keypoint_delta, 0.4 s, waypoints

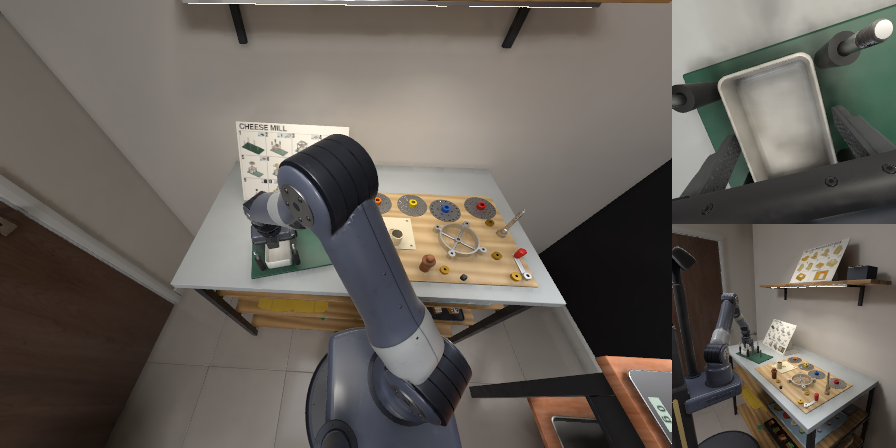R -194 635 408, -4 99 14, 98 1 20, 98. Base. Camera 679, 0 78 62, 100 0 0

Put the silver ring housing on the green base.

R508438500500499502501499500 B500500500
